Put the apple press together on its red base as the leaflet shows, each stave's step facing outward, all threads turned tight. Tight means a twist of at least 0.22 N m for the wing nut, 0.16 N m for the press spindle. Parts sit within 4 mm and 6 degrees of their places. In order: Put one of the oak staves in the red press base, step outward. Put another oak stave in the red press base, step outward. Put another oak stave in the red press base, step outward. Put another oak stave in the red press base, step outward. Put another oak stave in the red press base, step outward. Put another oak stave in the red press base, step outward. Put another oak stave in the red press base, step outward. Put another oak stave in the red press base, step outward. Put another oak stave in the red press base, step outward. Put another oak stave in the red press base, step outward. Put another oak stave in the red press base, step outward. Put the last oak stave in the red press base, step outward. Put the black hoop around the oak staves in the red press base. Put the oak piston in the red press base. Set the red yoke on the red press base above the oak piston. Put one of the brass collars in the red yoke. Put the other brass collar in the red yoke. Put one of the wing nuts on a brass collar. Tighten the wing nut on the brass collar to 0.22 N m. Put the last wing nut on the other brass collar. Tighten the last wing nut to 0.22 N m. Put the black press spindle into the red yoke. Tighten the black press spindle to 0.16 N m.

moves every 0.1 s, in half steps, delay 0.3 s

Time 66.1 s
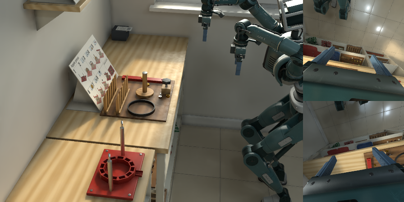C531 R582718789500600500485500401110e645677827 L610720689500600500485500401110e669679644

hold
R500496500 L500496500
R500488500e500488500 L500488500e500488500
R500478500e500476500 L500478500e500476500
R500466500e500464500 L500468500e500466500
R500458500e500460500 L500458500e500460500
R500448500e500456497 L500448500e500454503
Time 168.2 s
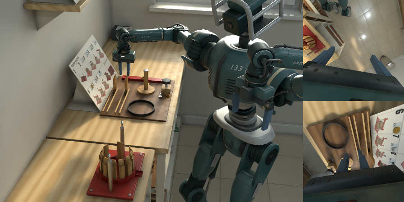C531 R471742719500600502401500516028e543694734 L581671505500600500559500420110e655630514

R496540575499500502500e498504499
R496546542e497508498
R496544515
R499528502
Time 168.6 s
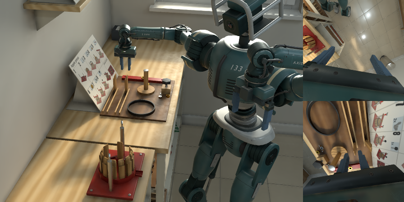C531 R471748740500600500401500516028e545694734 L581671505500600500559500420110e655630514

R498510499
hold
hold
hold
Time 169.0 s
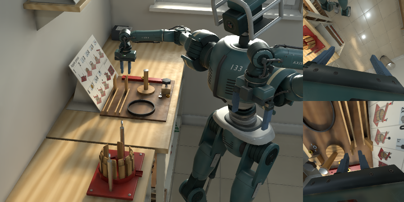C531 R470755742500600500401500516028e545695733 L581671505500600500559500420110e655630514

R501518498499500502500
R504536498498498503500
R504546498498500503500
R501548498e501520496
R500544500e498516496
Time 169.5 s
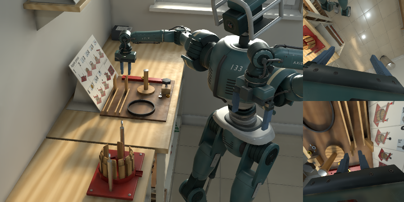C531 R471758742499600499401499516028e545696733 L581671505500600500559500420110e655630514

R499536502502500501472e497508498
R500522500e498504499
R500510500
R502504501
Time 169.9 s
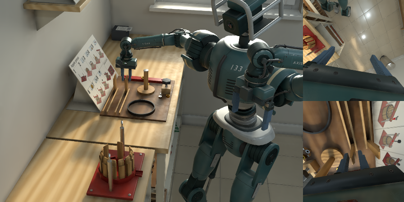C531 R471768742498600499401498516023e545699733 L581671505500600500559500420110e655630514

hold
hold
R500476500
R499450494
R496442469500504500500
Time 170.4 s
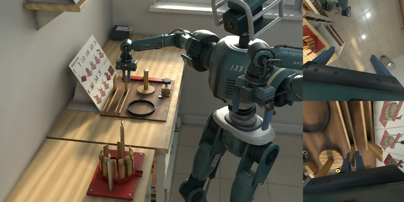C531 R471769742497600499401498516013e545699733 L581671505500600500559500420110e655630514

R494454442498512499500e500496500
R488472407498518499500e490502497
R483484384500522500500e478502496
R483492371500524500500e466498494
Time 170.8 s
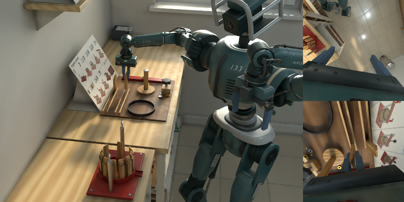C531 R470759738497600500402497518013e546697733 L581671505500600500559500420110e655630514

R485492368498526499500e452492491
R485492368498526499500e440486487
R482492368498526499500e431480482
R482492368498526499500e418466475
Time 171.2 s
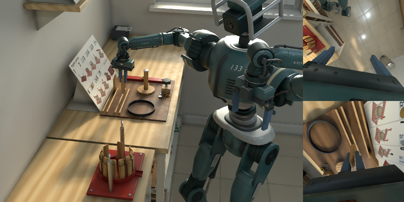C531 R467756713497600500406498534013e539696732 L581671505500600500559500420110e655630514

R482492368500526500500e411452468
R485492368500526500500e404444457
R484492367497526500500
R484494367497526500500
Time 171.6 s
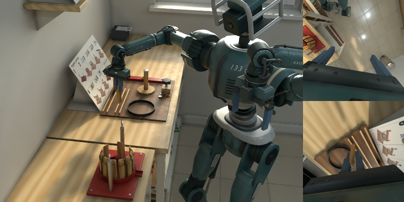C531 R463754685499600500414499551013e522689727 L581671505500600500559500420110e655630514

R482492368498526499500
R484492369498526499500
R484492369499526502500
R485490368499526502500
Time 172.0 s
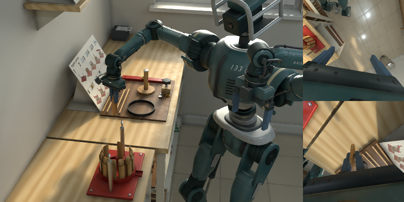C531 R460753657499600501425499566013e502678712 L581671505500600500559500420110e655630514

R488490367498526499500
R501492367498526499500e453480386
R512492369499526502500e465480388
R527490372499524502500
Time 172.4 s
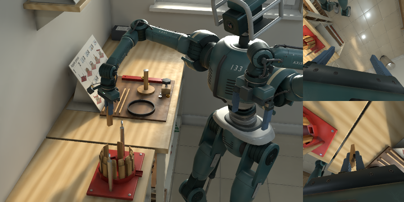C531 R456751629499600501439499579013e487673690 L581671505500600500559500420110e655630514

R535494381497524500500
R534508403498520499500
R526524429500514500500
R515538461500508500500
